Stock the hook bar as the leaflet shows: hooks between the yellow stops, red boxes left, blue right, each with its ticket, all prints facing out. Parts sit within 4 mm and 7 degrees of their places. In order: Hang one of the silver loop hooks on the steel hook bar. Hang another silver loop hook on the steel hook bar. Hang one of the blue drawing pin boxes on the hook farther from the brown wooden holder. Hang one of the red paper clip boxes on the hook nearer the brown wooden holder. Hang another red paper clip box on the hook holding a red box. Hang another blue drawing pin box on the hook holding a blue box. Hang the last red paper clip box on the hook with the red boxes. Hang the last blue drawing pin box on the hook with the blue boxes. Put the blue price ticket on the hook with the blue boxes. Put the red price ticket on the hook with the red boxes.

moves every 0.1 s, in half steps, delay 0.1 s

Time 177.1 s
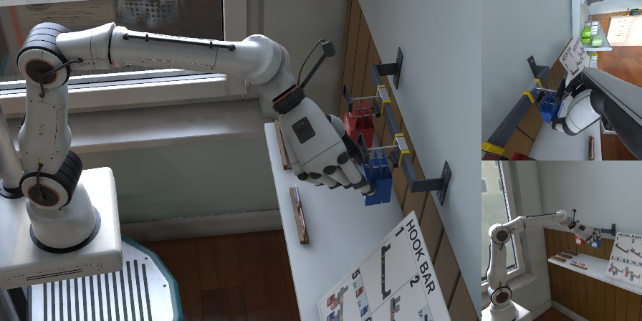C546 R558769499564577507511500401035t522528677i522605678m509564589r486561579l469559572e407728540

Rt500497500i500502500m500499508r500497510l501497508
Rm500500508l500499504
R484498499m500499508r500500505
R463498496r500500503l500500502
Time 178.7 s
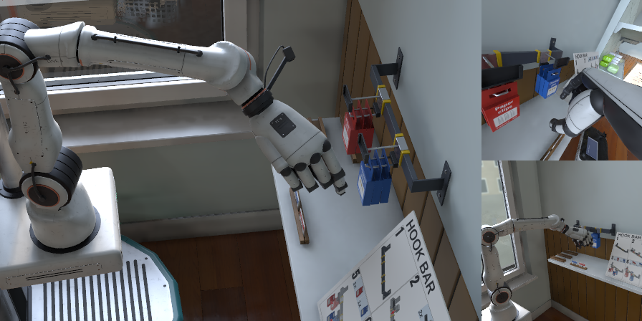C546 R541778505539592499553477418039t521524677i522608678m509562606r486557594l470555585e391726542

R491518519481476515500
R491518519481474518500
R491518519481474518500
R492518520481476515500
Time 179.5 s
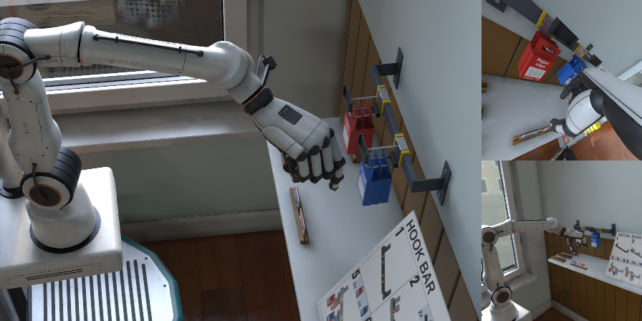C546 R536787513518596481585474453039t521524677i522608678m509562606r486557594l470555585e390726542

R489518520481476518500
R491520519483476517500
R490522521481474515500
R489520520481474515500
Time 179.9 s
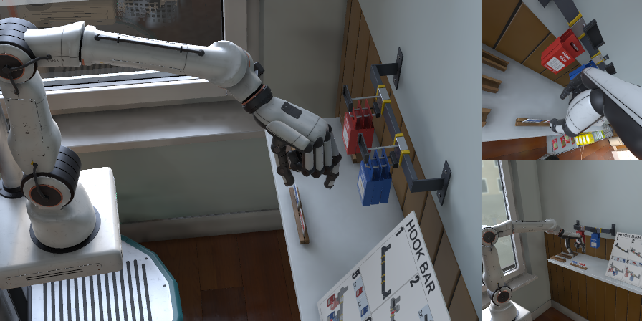C546 R533791516511594469594480474039t521524677i522608678m509562606r486557594l470555585e390726542

R488518518481476515500
R489520520483476517500
R489520520483476517500
R490518517483480514500
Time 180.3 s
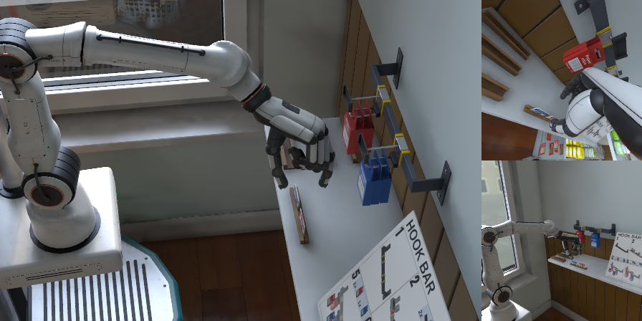C546 R531796520507590457599490495039t521524677i522608678m509562606r486557594l470555585e390726542

R490516514486482512500
R492512510490486510500
R495508506495490506500
R498504504
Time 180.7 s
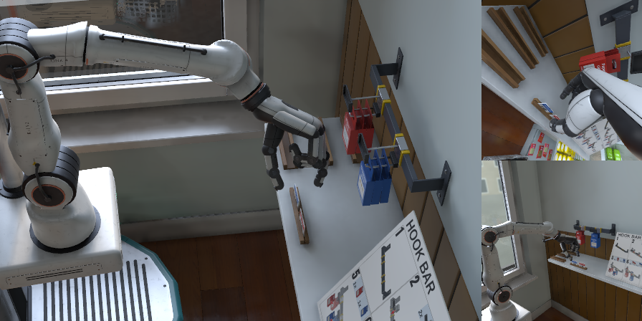C546 R529799523506585447599500510039t521524677i522608678m509562606r486557594l470555585e391726542

hold
hold
hold
hold
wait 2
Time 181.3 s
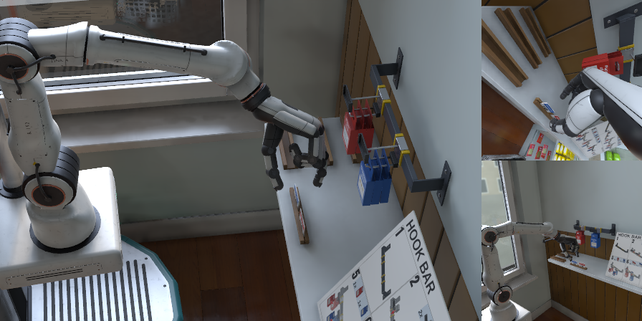C546 R529800523506585447599501512039t521524677i522608678m509562606r486557594l470555585e391726542

R499516498t500507500i499494500
R499534496t500512500i499488500
R499540496t500513500i500487500
R499534498t500511500i500486500
R499518498t500510500i500493500
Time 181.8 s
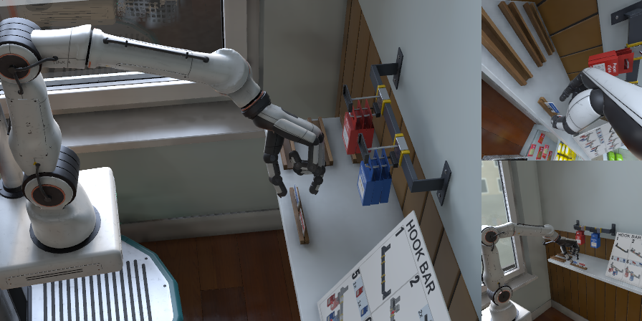C546 R529805523505585447599501512024t521535677i521598679m509562605r486557594l470555585e392726542

Rt500504500i500493500
Rt500504500
Rt500500499i500497499
Rt500506499i501493498m500500499r500501499l500500499
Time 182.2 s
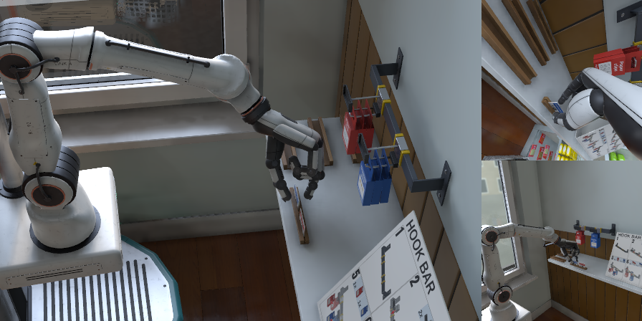C546 R529808523506585447599501512011t521543677i522589679m509562605r486557594l470555585e392726542

Rt500502500i500499500m500500501r500501500l500501500
Rt500503499i500497499m500500499l500500499
Rt501507498i501493498m500500496r499500497l500501497
Rt500499500i500502500m499500500r500500501l501500500
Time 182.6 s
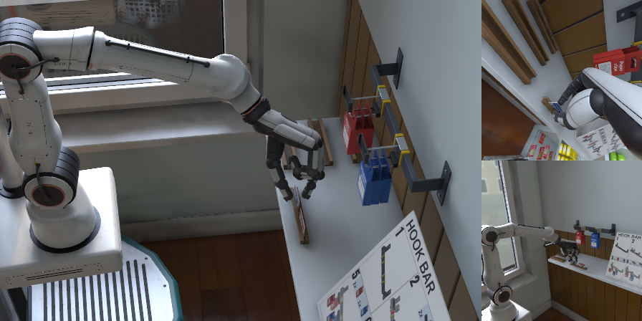C546 R529808523506585447599501512006t521546676i522585678m509562605r486557593l470556585e392726542

Rm500500501l500500501
Rt499497502i499504502m500500503r500500502
Rt500502501i500498501
Rt500504500
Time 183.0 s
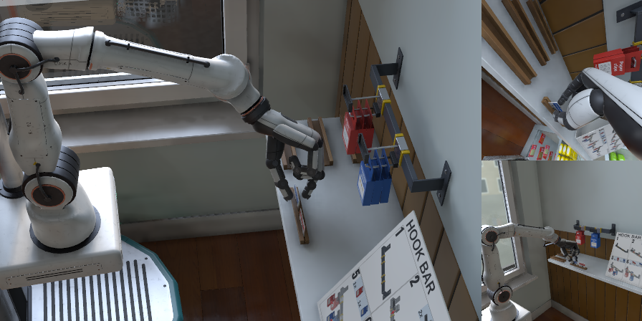C546 R529808523506585447599501512007t521546676i522586678m509562605r486557594l470556584e392726542

Rt500506500i500495500
Rt500505500i501495500l501500500
Rt500504500i501495500
Rt500504500i501494500
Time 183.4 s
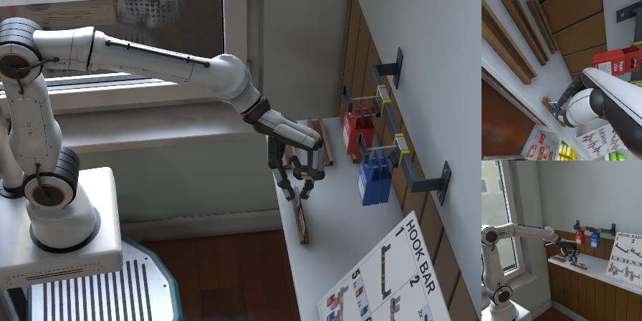C546 R529808523506585447599501512000t521552677i523581678m509562606r486557594l469556585e392726542

Rt500504500i500494500
R500496500t500504500
R498478501t500501500i500497499
R499456498t500504498i501494498m500500499r500500499l500500499
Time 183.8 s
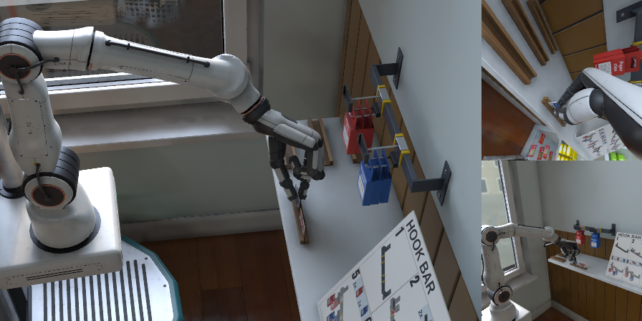C546 R529808523506585447599501512000t521555677i523576679m509562606r486557594l470556585e392726542

R502434489496500498500t501508497i502492497m500499495r500500496l500500496
R507420478495498496500t501512496l501500496
R510410469494498495500i501496498m500500495r500500496l501501496
R513408462493500493500t501511497m500500495r500500496l501501496
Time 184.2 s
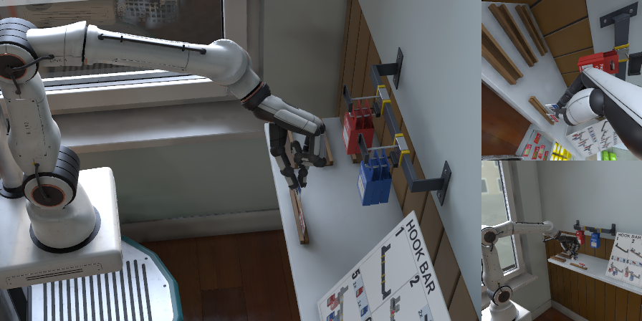C546 R530794520508583445599499513000t522553677i524571678m509561602r486557591l470556581e390726542

R516404460491500491500r500500496
R515404458491498491500m500500496r500501496l500501497
R513404459491498491500i500497499m500500496r500501496l500501497
R513408459491500491500
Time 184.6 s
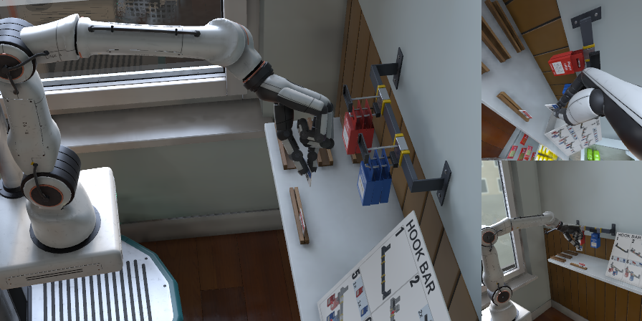C546 R534774512513580441599494514000t522553677i524571678m509561596r486557586l470557577e390726542

R513408459491498491500m500500496r499501496l500501497
R516406460491498491500
R524406464491500491500m500501497r499501497l500501498
R534410472493500493500
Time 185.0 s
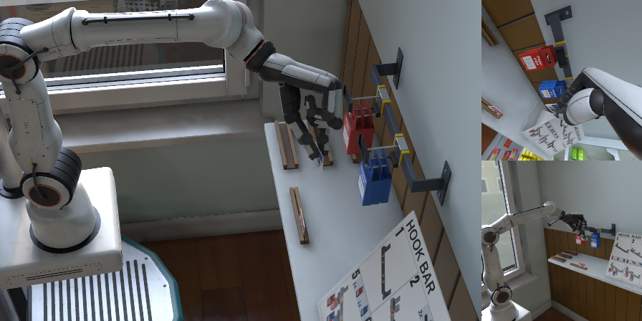C546 R537753503519575437598489516000t521553677i524572678m509561592r486558581l469558574e392726542

R547426487m500502498r500502498l500501499
R558442499
R557472504
R545494505498500497500
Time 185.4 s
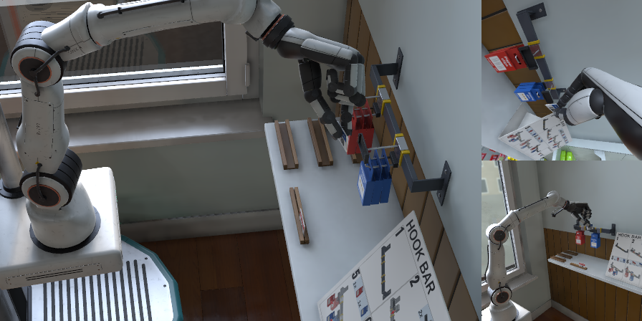C546 R548736499520573435598487516000t521554677i524572678m509563589r486560580l469560572e406728541

R525502504
hold
hold
hold
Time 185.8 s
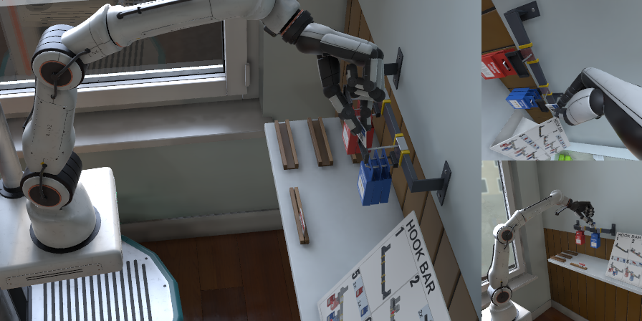C546 R554736500521573435598486516000t521554677i524572678m509563589r486560579l469560572e413729540

hold
hold
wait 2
Rt502511496r500501500
hold
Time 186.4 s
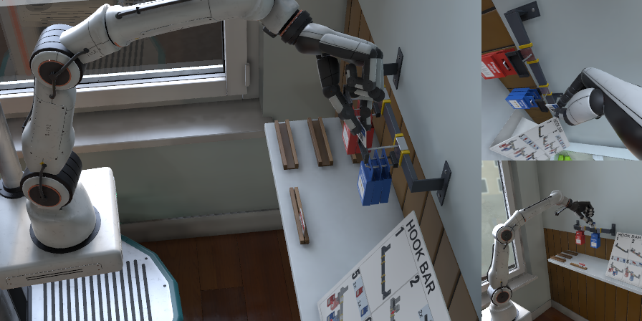C546 R554736500521573435598486516000t521554677i524572678m509563589r486560579l469560572e413729540

hold
R500502497501502502500
R503506498501506502500
R505508497503506500500
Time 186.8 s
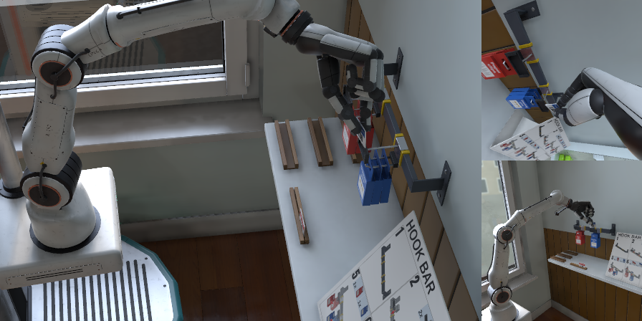C546 R554736500520573435598487515000t522554677i524572678m509563589r486561580l469560572e413729540

R503508498503506500500
R502506496503508500500
R503508498501508502500
R506506501
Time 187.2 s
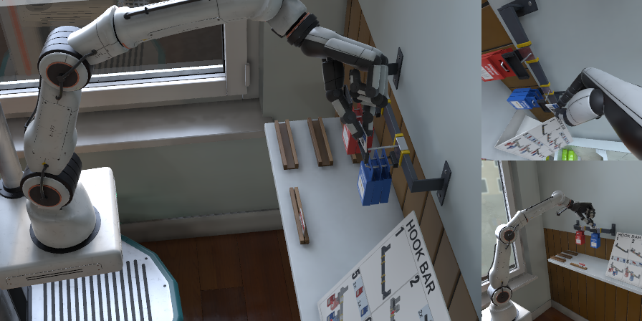C546 R555738499516574435599487509000t522554677i524572678m509563589r486561580l469560572e416730540

R507502503500502500500
R503498508
R501500512
R500500510
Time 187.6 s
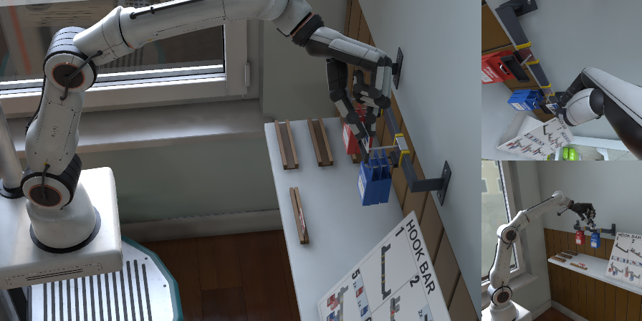C546 R557739500515575435599487508000t522554677i524572678m509563589r486561580l469560572e418731540

R497500507503500500500
R497500502
R498502497506500501500
R498504497506500501500
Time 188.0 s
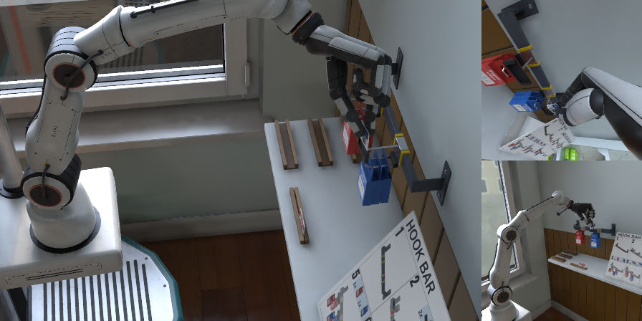C546 R557739501514576436599487507000t521554676i524572678m509563589r486561580l469560572e419731541

R499502498506500501500
R499500498506500501500
R498502497506500501500
R498502497504500499500
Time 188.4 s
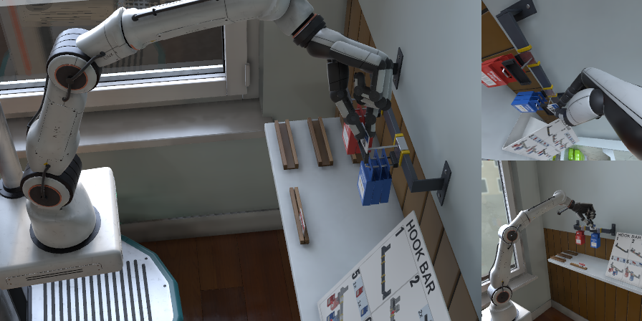C546 R557741501513578440599488507000t521554676i524572678m509563589r486561580l469560572e420731540

R498502497506500498500
R498502497507500500500
R498502497506500501500
R498502497506502501500
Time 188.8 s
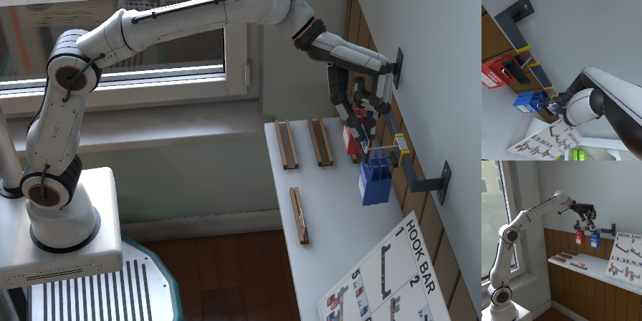C546 R557742500513581443599488506000t521554676i524572678m509563589r486561580l469560572e420731539

R498502497506502501500
R498504497506502501500
R498504497506502501500
R498502497506502501500
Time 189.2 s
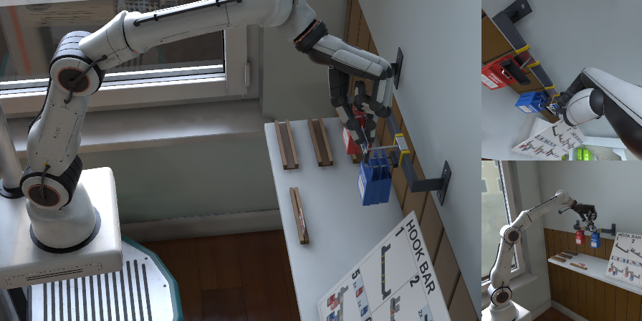C546 R557743500512583446599489504000t521554676i524572678m509563589r486561580l469560572e422732539

R498502497504500499500
R498500497503500500500
R497498500
hold
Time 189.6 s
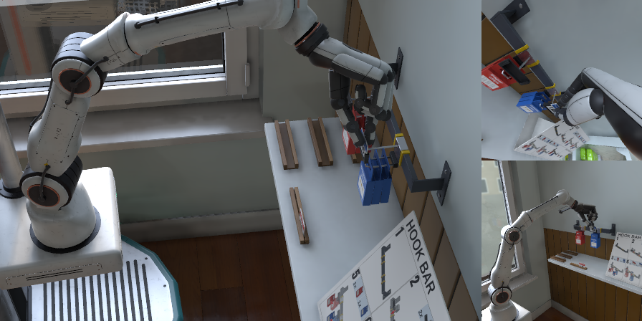C546 R557744499511585449599489503000t522554676i524572678m509563589r486561580l469560572e423732538

hold
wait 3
R496498501
hold
hold
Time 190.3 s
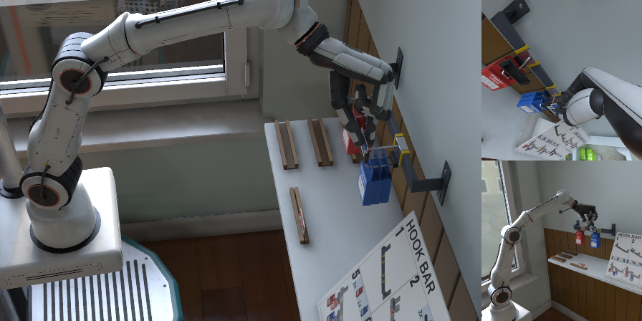C546 R557744499511585449599489503000t522554676i524572678m509563589r486561580l469560572e423732538

hold
Rt501506499i500499500
R497496500t501500500i500501500
R497494500t500499500
R496492501t500498500i500501501
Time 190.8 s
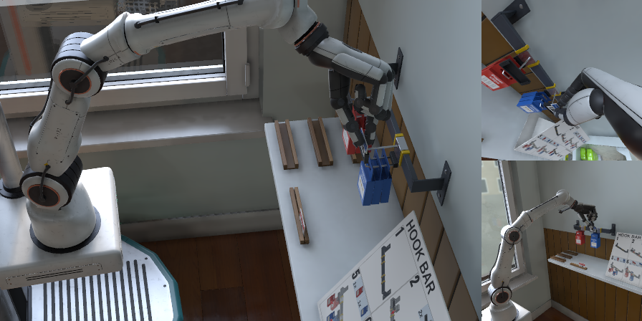C546 R556744499511585449599489503000t521553677i524573678m509563589r486561580l469560572e423732538

R490478500t500499499i499504501
R477462499t500498499i499504501
R451464496t500492500i498513501m500500503r500499502l501497503
R424480492t500487500i498520499m500498510r500497509l500498504
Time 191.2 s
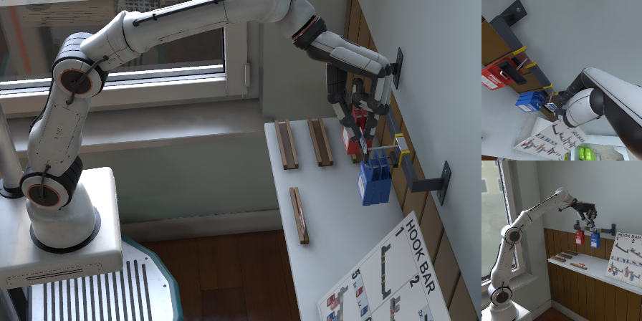C546 R554739499511585449599489503000t522551676i523576679m509563589r486561580l469560572e423732538

R407504496500498503500t500484501i498520499m500499507r500499507l501497508
R406532502499498506500t500483500i499518499m500497507r500499504l501499505
R424560507499498506500t500485500i500513500m500498505r500500503
R445580512500498507500t500491500i500508500m500498505l501500502
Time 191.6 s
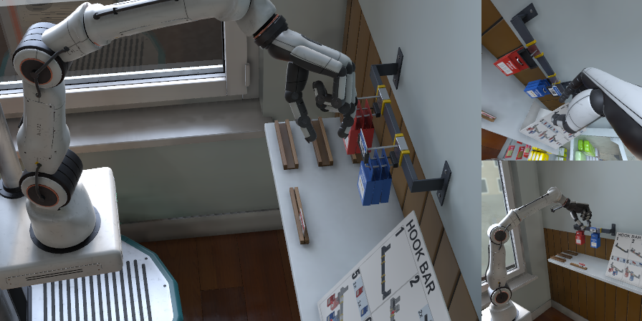C546 R536740498511585448599490505024t521534677i521597678m509562598r486559587l469556580e402727540

R464594511500498507500t500498500m500500503r499501504l500500502
R475600513499498506500t500502500m500502504r500500503l500500502
R485602513499498506500t500503500r500500503l500500503
R492602513499498506500r500499502
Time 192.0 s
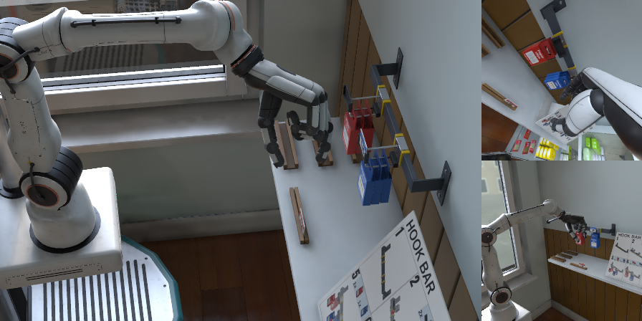C546 R527760501509585447600494507035t521526677i521605678m509560603r486559591l469556582e388726543

R501602512499498506500r500499502
R511602512501498504500l501499501
R517594510501498504500r500499501
R520586511501498504500
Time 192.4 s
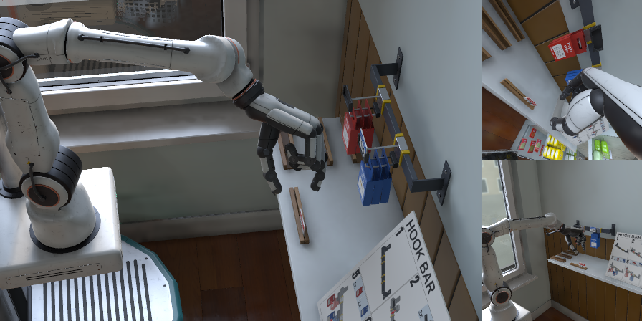C546 R527783504507584447600497508034t521528677i521605678m509562605r486558593l469556584e387726543

R516564509
R511548505500498500500
R507524503
R501508502500498500500
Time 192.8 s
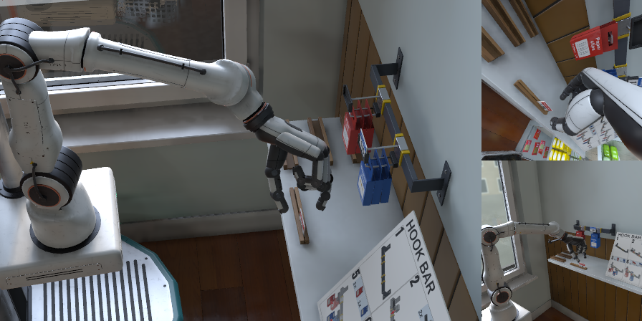C546 R530798505505584447600500509034t521528677i521605678m509562605r486557594l470555585e392726542

hold
hold
hold
hold
hold
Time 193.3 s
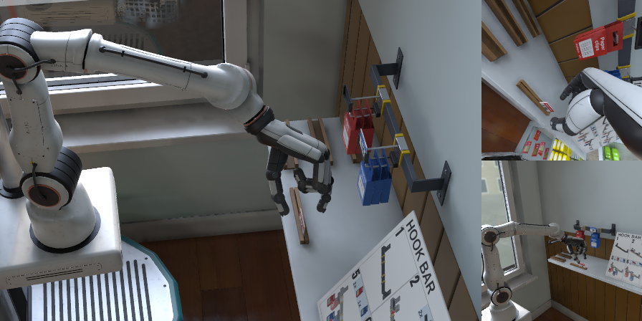C546 R530799506506584447599500510034t521528677i521605678m509562605r486557594l470555585e393726542

hold
hold
R502498499
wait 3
R500518497500498500500t500506500i500494500
R504536495500496503500t500512500i500488500
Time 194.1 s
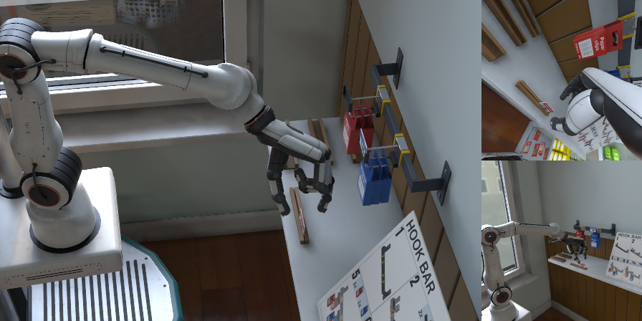C546 R531799505506584447599500510034t521528677i521605678m509562605r486557594l470555585e393726542

R503544498t500512500i500488500
R500536500t500511500i500487500
R498520501t500501499i500497499
Rt500506498i500493498m500500497r500501497l500501497
